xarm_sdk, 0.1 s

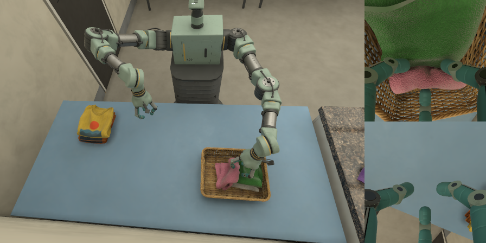R 476 -243 1009, 8 0 -100, 0 -100 0, 36, tips 0 -26 146, 23 13 146, -23 13 146. L 701 232 889, 12 -27 -96, 92 40 1, 48, tips 0 32 146, 28 -16 146, -28 -16 146. Base. Camera 986 37 1835, -49 -10 -87, -8 99 -7
right.set_servo_cartesian([475.8, -243.5, 1008.8, 179.9, -4.7, 0.0])
right.set_gripper_position(216)
right.move_thumb(0.0, -26.2, 146.3)
right.move_index(22.6, 13.1, 146.5)
right.move_middle(-22.6, 12.8, 146.5)
left.set_servo_cartesian([701.1, 232.3, 889.5, 179.6, 17.0, 113.6])
left.set_gripper_position(289)
left.move_thumb(0.0, 32.2, 146.4)
left.move_index(27.8, -16.0, 146.4)
left.move_middle(-28.0, -16.0, 146.2)
base.move(0.0, 0.0, 0.0)

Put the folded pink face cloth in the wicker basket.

right.set_servo_cartesian([475.8, -243.5, 1008.7, 179.9, -4.7, 0.0])
right.set_gripper_position(217)
right.move_thumb(0.0, -26.3, 146.3)
right.move_index(22.6, 13.2, 146.4)
right.move_middle(-22.7, 12.7, 146.4)
left.set_servo_cartesian([701.3, 234.1, 890.1, 179.6, 17.1, 113.7])
left.set_gripper_position(287)
left.move_thumb(0.0, 32.0, 146.4)
left.move_index(27.8, -16.3, 146.3)
left.move_middle(-27.8, -15.8, 146.2)
base.move(-0.1, -0.1, 0.0)
